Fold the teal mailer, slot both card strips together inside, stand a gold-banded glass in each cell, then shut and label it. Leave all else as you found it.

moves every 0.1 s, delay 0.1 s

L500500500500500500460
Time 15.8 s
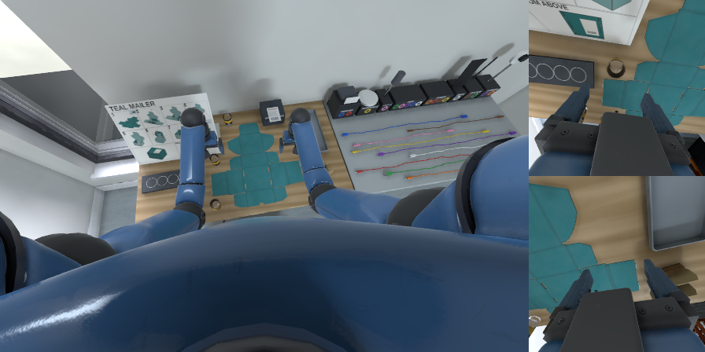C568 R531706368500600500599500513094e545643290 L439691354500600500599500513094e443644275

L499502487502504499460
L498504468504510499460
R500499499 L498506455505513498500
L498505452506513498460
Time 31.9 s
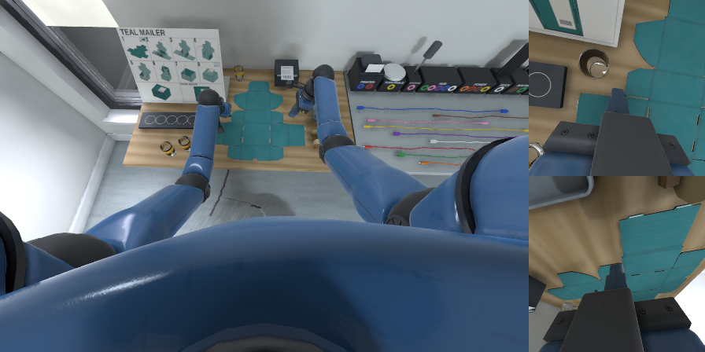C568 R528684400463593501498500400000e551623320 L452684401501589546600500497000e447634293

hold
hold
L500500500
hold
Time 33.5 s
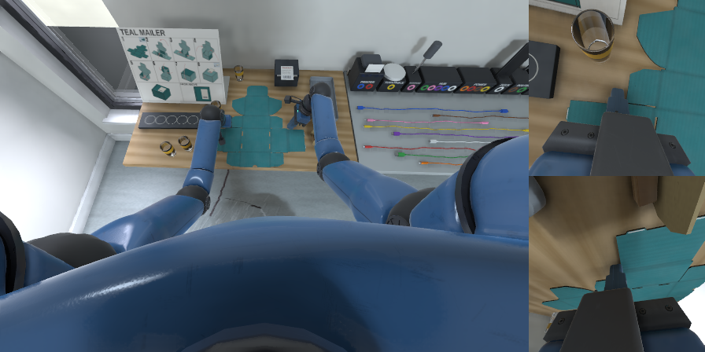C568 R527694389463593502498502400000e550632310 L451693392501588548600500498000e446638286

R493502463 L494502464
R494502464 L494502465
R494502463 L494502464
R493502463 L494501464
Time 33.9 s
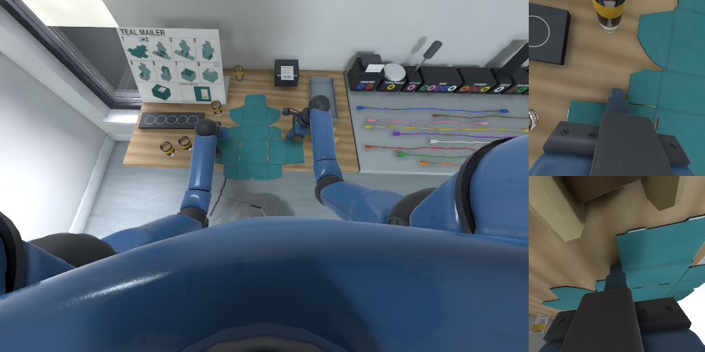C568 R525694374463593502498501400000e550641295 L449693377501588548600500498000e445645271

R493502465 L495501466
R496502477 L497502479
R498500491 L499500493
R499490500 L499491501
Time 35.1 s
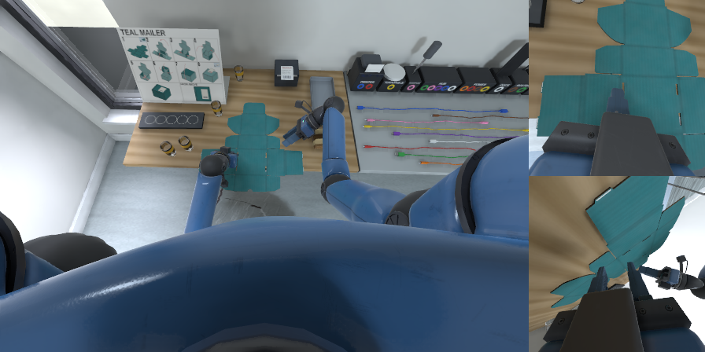C568 R519681364427565478486454412038e554640296 L465686349512578562598500482000e443649237

R497487502474506517500 L531504474505504499500
R499486503474506517500 L534507476
R499486503476505515500 L534508478501501499500
R500491502486503509500 L521505487
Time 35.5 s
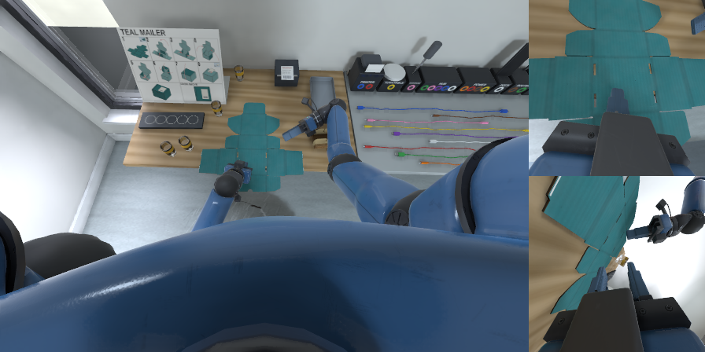C568 R518675366412532465496421439038e558632310 L480688338515573566597500477000e438648227

R500498500495501503500
L500500500
hold
hold
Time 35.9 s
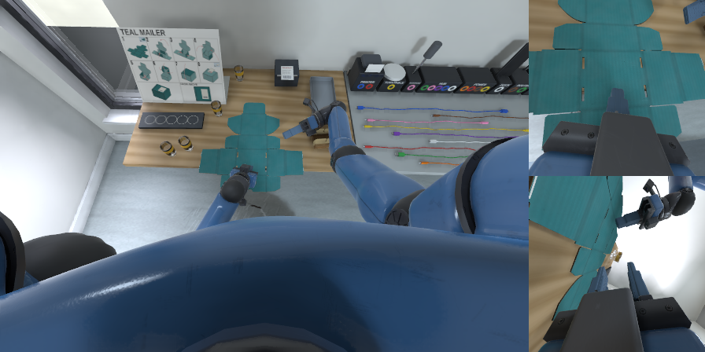C568 R518673366410524464499416446038e560628314 L484689336516573566597500477000e436648227

hold
hold
R500501499
hold
hold
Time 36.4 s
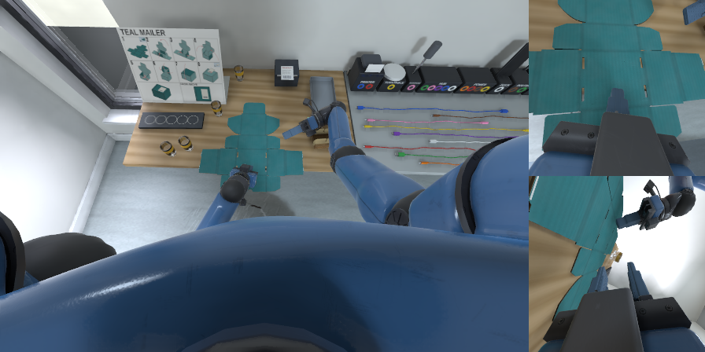C568 R518674365410524464499416446038e560628314 L483689336516573566597500477000e436648227

hold
R501500500502500500500 L502504497
R503500499504499500500 L503509495500499500500
L502509496
L501506499
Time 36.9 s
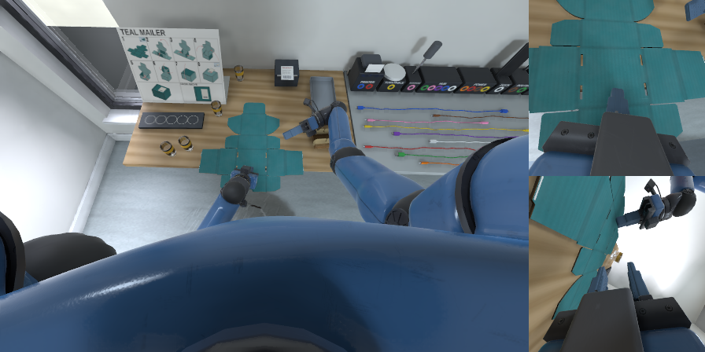C568 R519674365410526464499418443038e560629313 L484691335516573566597500478000e435648226

L500506500
L500505500
L500505501
L500506501
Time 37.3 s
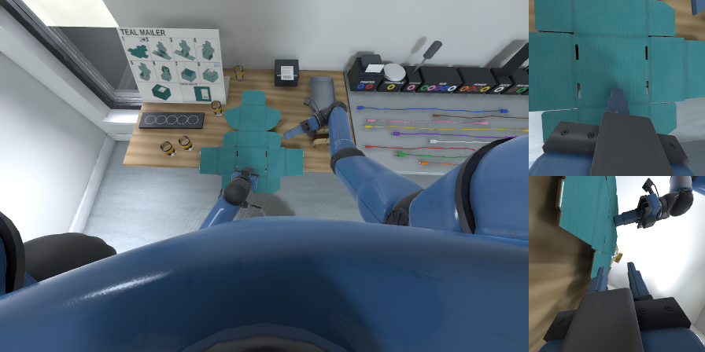C568 R519674365410526464499418443038e560629313 L484694334515573566598500478000e435648226

L500505502
L500504502
L500503502
L500502502
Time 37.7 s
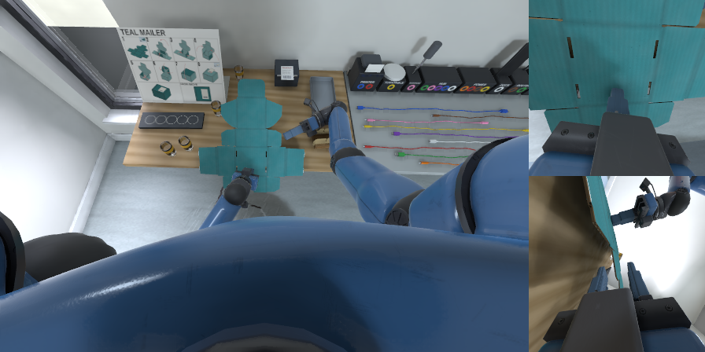C568 R519674365410526464499418443038e560629313 L484696335515573566598500478000e435648227

hold
hold
hold
hold
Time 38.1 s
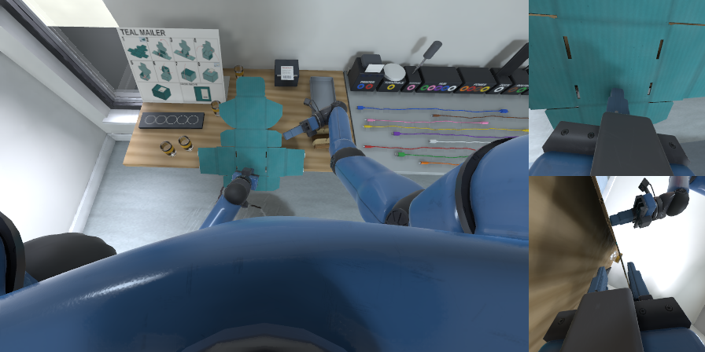C568 R519674365410526464499418443038e560629313 L484697336515573566597500478000e436648227

R500499500
hold
hold
R495497499506500500500
R490495497510500499500
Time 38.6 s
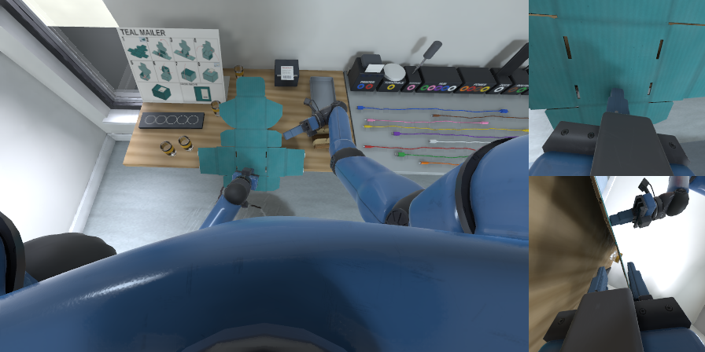C568 R519674365410526464499418443038e560629313 L484697336515573566597500478000e436648227

R484496496509500499500
R479496498507500500500
R475498499504500501500 L500501501
R472499501
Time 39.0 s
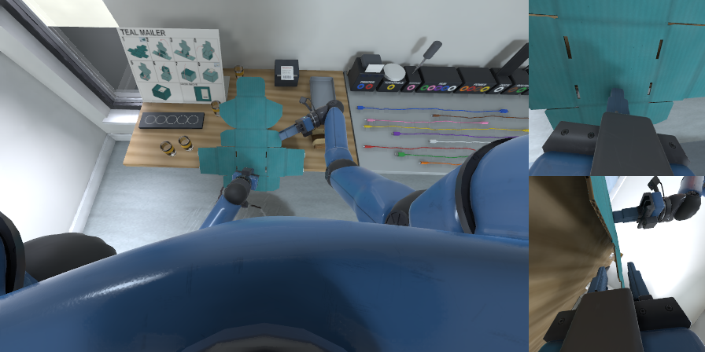C568 R512672364411531468499426432038e556635306 L484697336515573566598500478000e436648228

R470500501500500500500
R471500501
R478500500
R487500500
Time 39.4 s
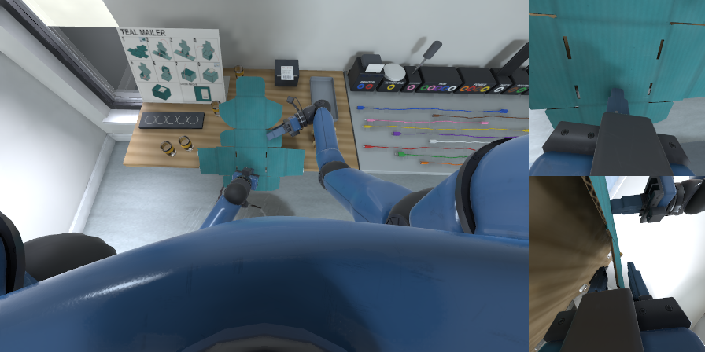C568 R499672364411531468499427431038e551635305 L484697336515573566598500478000e436648227

R494500500
hold
hold
R500500501500500500462
hold
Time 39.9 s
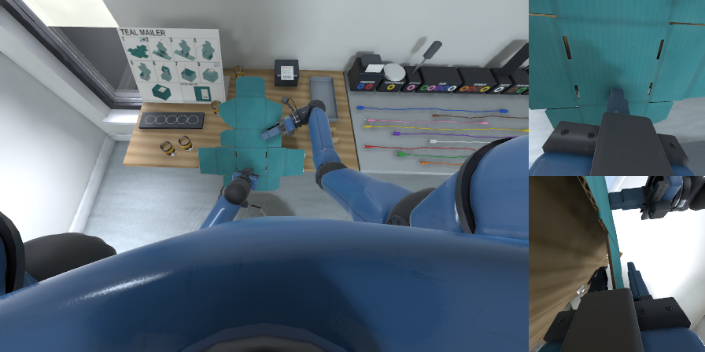C568 R496672364411531468499427432038e550636305 L484697336515573566598500478000e436648227

hold
hold
hold
hold
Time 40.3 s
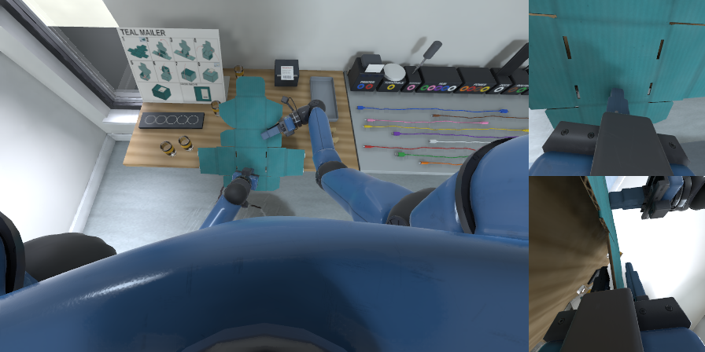C568 R495672364411531468499427431024e550635305 L484697336515573566598500478000e436648227

hold
hold
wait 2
R500499499506500500500 L500486491498498501500
R500498498511500500500 L501474482496496501500
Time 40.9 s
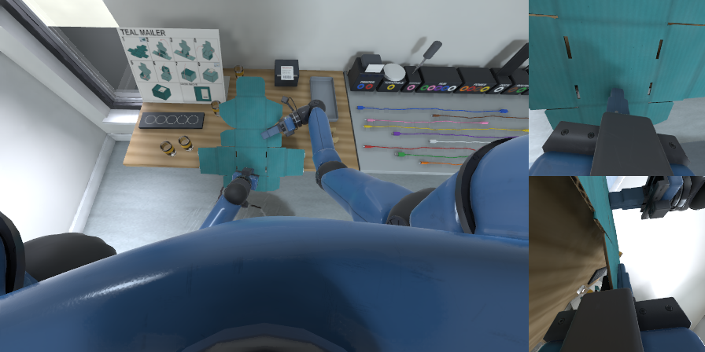C568 R496672364411531468499427432006e550635305 L484697336515573566598500478000e436648228

R500501500514500500500 L501477480496496501500
R500505502516500500500 L501486478495497501500
R500508503516500500500 L501493470494496501500
R500510503517500500500 L502498463493494501500
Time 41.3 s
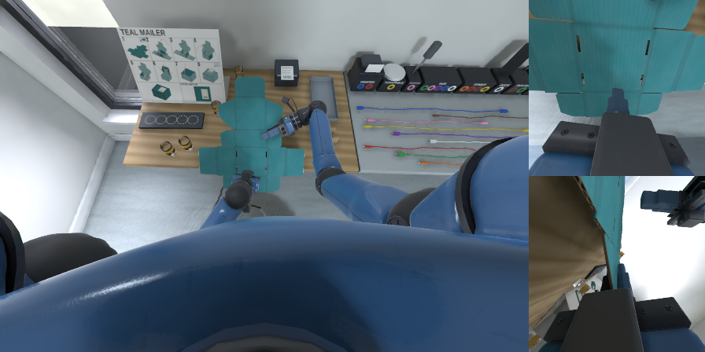C568 R496672364411537474499442419006e550638300 L485688327511578562599500483000e432647226

R500511502517500500500 L501501462492494501500
R500511501517500499500 L501502466493495501500
R500512500517500499500 L501506477495496501500
R500513498517500500500 L502510488497497500500
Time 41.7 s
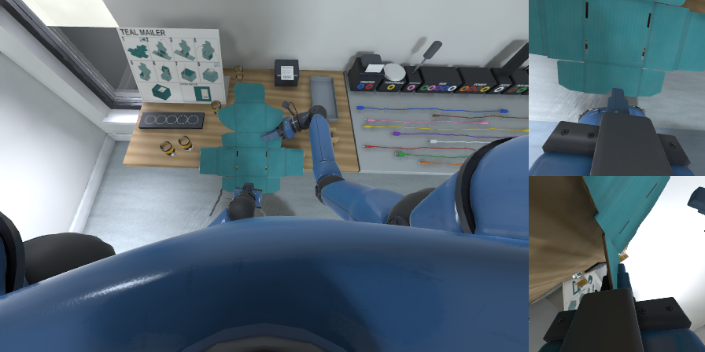C568 R496677365411542484499463407006e550641295 L486687311505584554600500492000e425646224

R500514497516500500500 L502520496499497500500
R500513496515500500500 L502529501500497500500
R500508497510500500500 L503532504500497500500
L502530505500498500500
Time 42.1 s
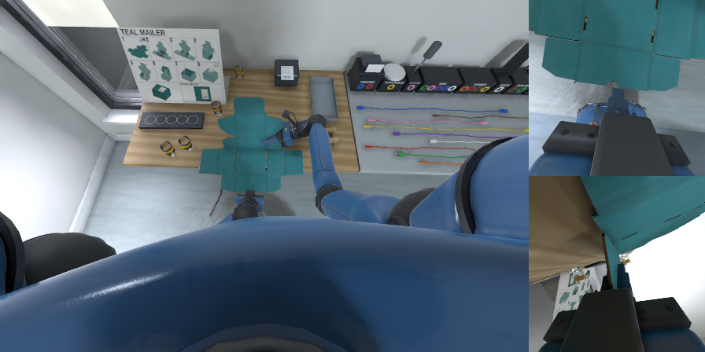C568 R496683364411545495499487401006e550644288 L486696308502585553600500497000e424646225

L501520508501499500500
L501507510500499500500
L503490506495500500500
L505477501491500500500
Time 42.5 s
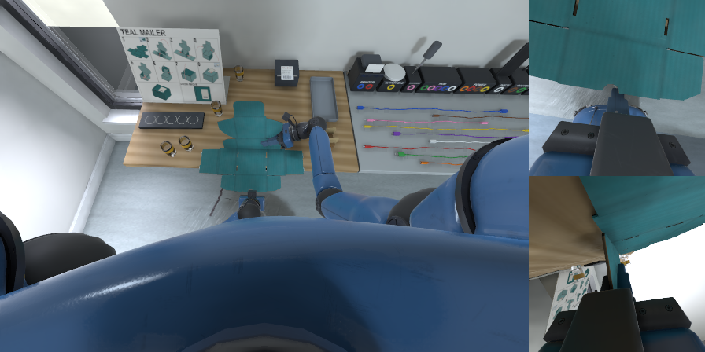C568 R496683363411545496499490401006e550644287 L487705311500585553600500499000e428647228

L505474500488500500500
L505476503486500500500
L505480506484500500500
L504482509484500501500
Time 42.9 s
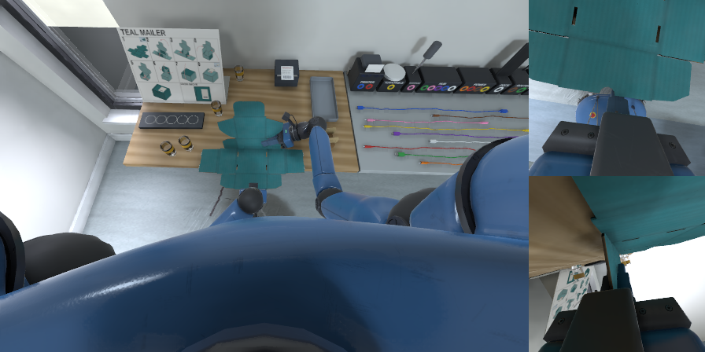C568 R496683364411545497499491400006e550644287 L489695312500593537600500499000e434649232

L503481513484500501500
L502480517484500500500
L502483521488500500500
L501487523492500500500
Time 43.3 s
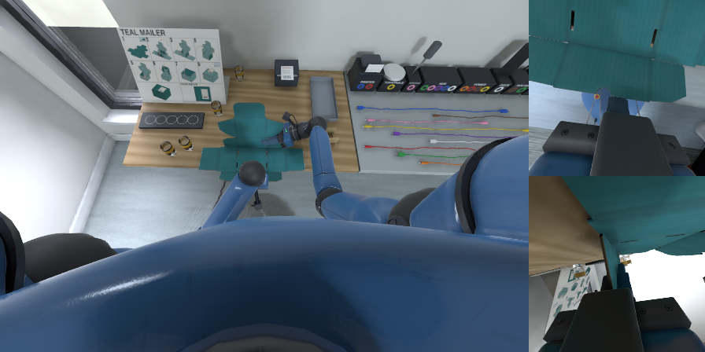C568 R496683364411545498499493400007e550644287 L490686316500599513600500499000e446650245

L500490525495500500500
L500493527499500500500
L501498527503500500500
L501502526507500500500
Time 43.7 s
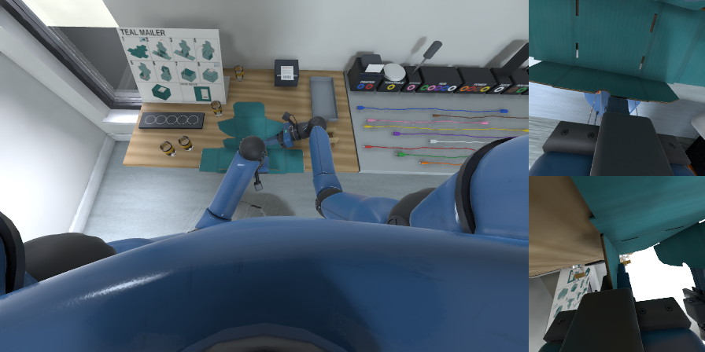C568 R496683364411545497499491400006e550644287 L490682326500600505600500499000e452648257

L500506524509500500500
L500509520508500500500
L500507512
R499502497499500499500 L500502502
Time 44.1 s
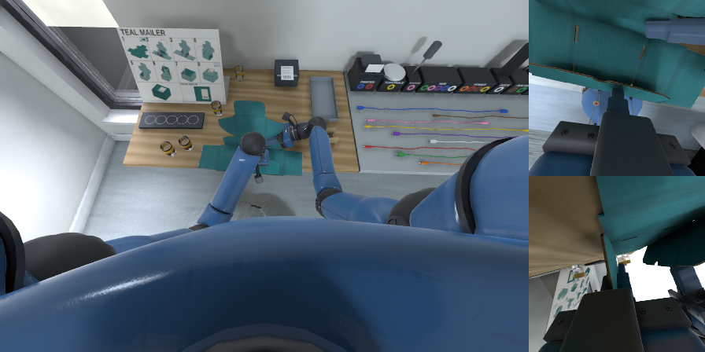C568 R496683364411545497499491400006e550644287 L490684337500599516600500499000e453647259

R499502495506500499500 L500495485496500500500
R499502492513499499500 L499492470491500500500
R499502491516499499500 L499496464492500500500
R499502491517500500500 L498502466496500500500
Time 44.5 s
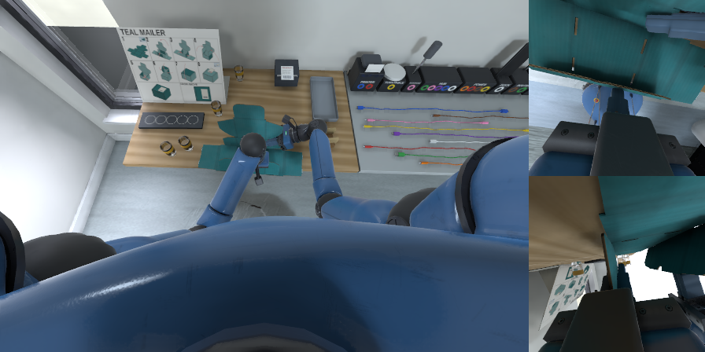C568 R496683362411546502499502400006e550646282 L490683331500599510600500499000e453648258

R500503492517500500500 L495504475499500499500
R500503492516499500500 L492504484499500496500
R499504492516499500500 L485504492499500493500
R499504493517500500500 L478504497500500491500
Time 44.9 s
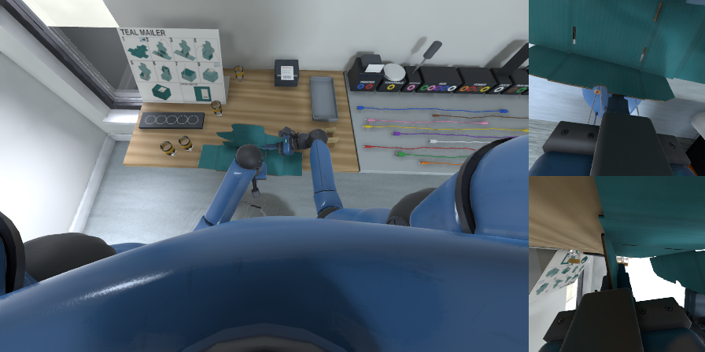C568 R496683359411544514499529404006e550648272 L488684320503600507600497499000e448649250

R499505493517500500500 L470504500500500487500
R499505493517500499500 L464503502499500484500
R499505493517500499500 L461503504499500483500
R499505494515499500500 L464503504500500484500
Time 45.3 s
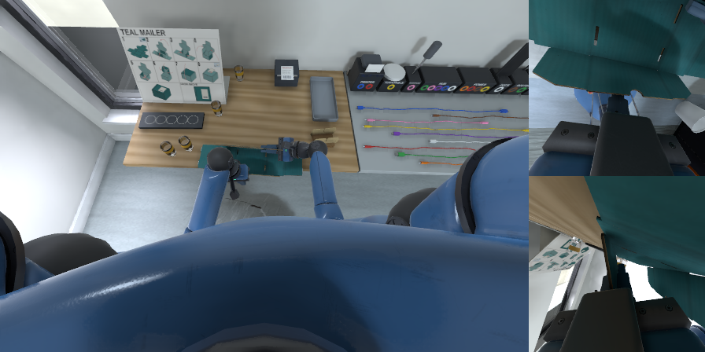C568 R496685356412539526499554416006e551649262 L475686319523597506597477499000e444650241

R500504497509499500500 L478502502500500490500
R500502499 L493500501
hold
hold
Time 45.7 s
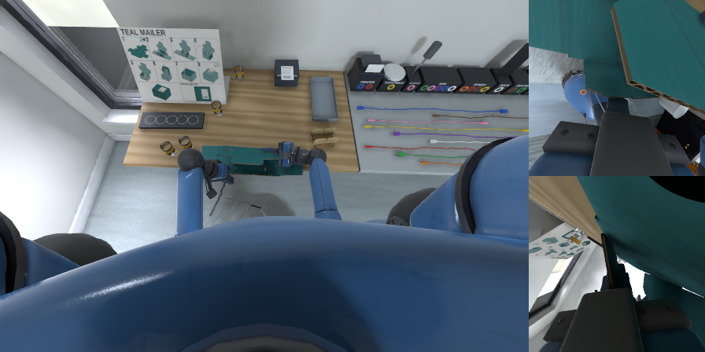C568 R496686355411535531500566425006e551650258 L465687320538592506592462499000e444650238

hold
hold
R500499503492500501500 L483501502500500492500
R500497505484500501500 L466502503500500485500
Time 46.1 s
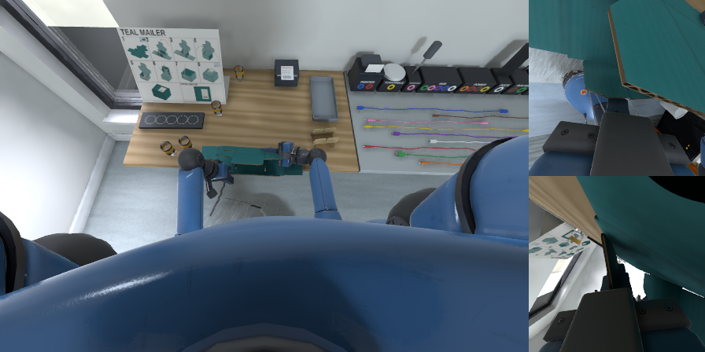C568 R496686355411535531500566425006e551650258 L465686320538592506593462499000e444650238

R500497506481500500500 L460502504499500483500
R500498506482500500500 L463502507499500484500
R500498506482500501500 L477500523498501492500
R500499506482500501500 L493499540497502501500
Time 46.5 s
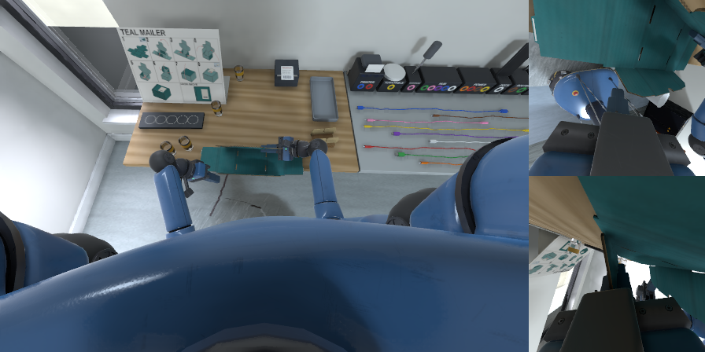C568 R496684357411541521499545411006e551649266 L450687322559580506581441499000e443650244

R500499507482500501500 L501498548497502506500
R500500507482500500500 L502499549497502506500
R500500507482500500500 L502499549498501505500
R500501506482500500500 L501499548498501504500
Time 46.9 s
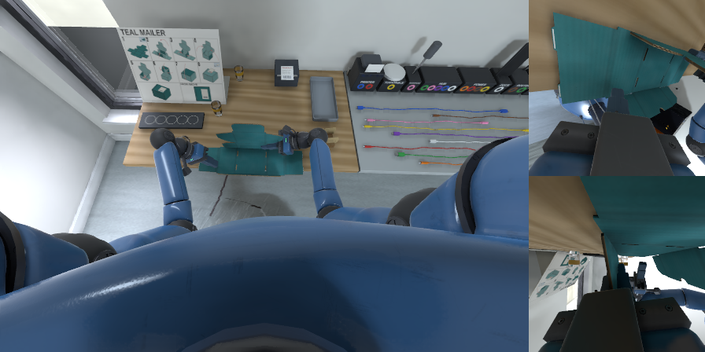C568 R496683360411545509499519402006e550648275 L448687341556583500583444499000e437646265

R500501506482500501500 L502500548498501502500
R500502506483500501500 L503502546499501500500
R500502504490500500500 L504503536499501498500
L506503525500500497500
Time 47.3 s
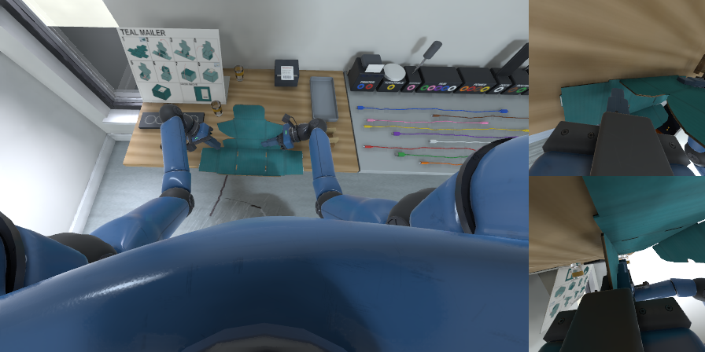C568 R496683363411545497499492400006e550645286 L449687362553585496585447499000e434637287

L509503514500500495500
L513503507500500492500
L521504504500500488500
L526506501499500486500
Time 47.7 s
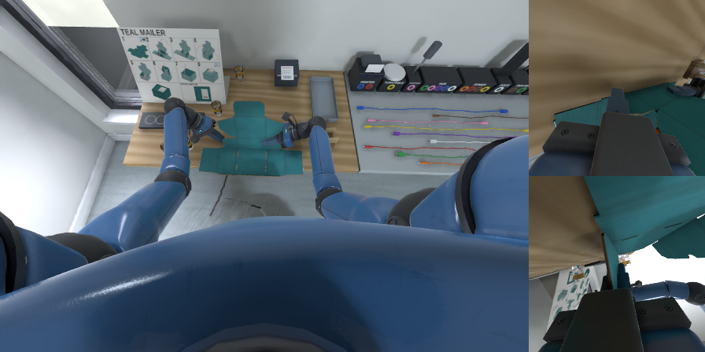C568 R496683364411545496499490401006e550644287 L453689370560580495580440499000e433631296

L517504500499500491500
hold
hold
hold
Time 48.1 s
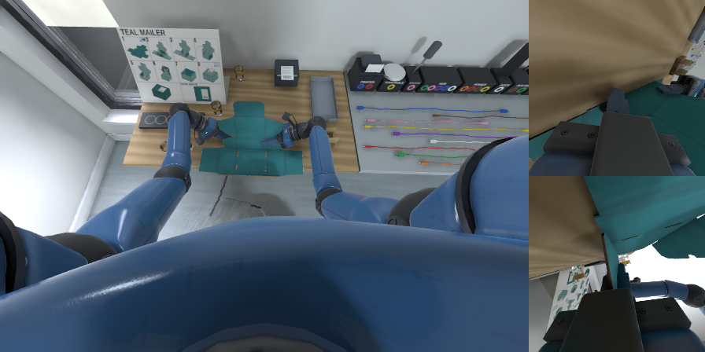C568 R496683364411545496499490401006e550644287 L460690371570571494571430500000e433630298

L495499494
L491499487501499500500
L492499478502494499500
L496499471502489499500
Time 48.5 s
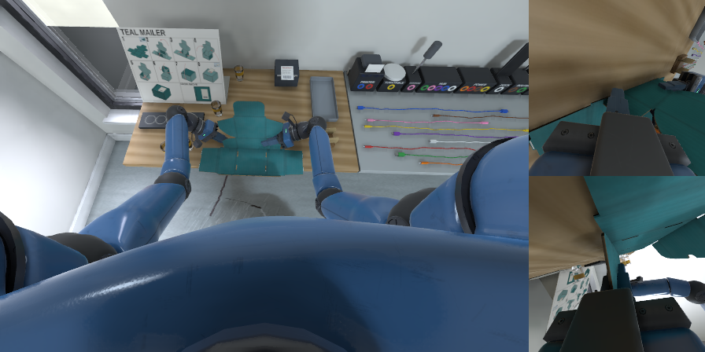C568 R496683363411545496499490401006e550644287 L457690367570571497571430500000e433633294

L501498470503490500500
L506497474504494500500
L511498479504496500500
L516499482503496500500
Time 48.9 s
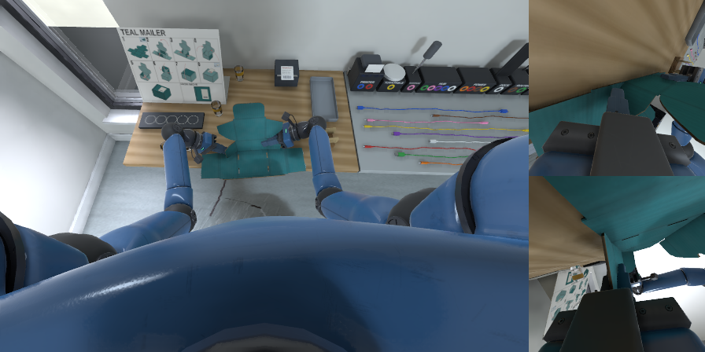C568 R496683363411545495500490401006e550644287 L458689355570571510570429506000e436644274

L521499487503496500500
L524499492504497501500
L521499499504498501500
L517500506505500501500
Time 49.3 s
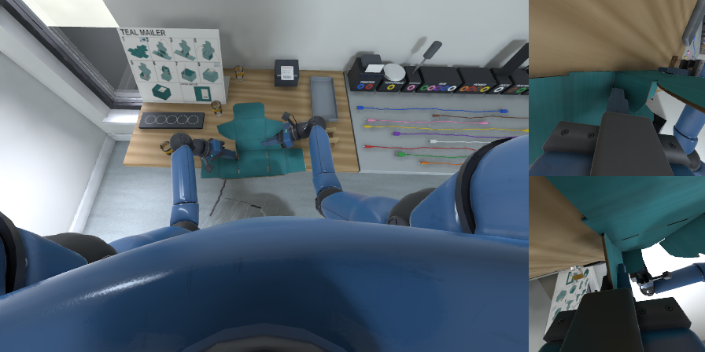C568 R496683363411545495500490401006e550644287 L468688350568571518571430506000e441647262

L517500517506505501500
L519501526507508501500
L517501526506505501500
L514502520504501502500
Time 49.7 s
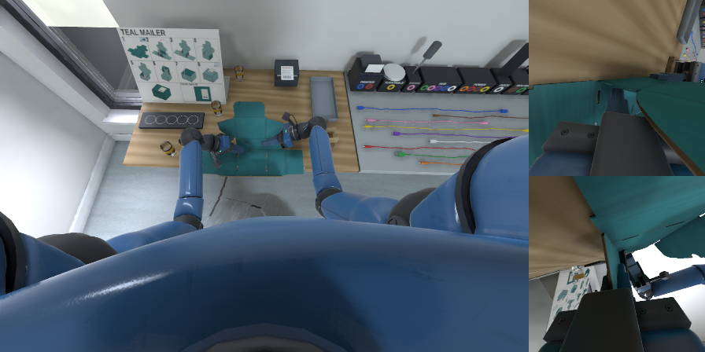C568 R496683364411545496499490401006e550644287 L475689358568570520572431494000e442646266

L507500511503499501500
L500499503501499500500
L489498491497500499500
L478498481494501498500
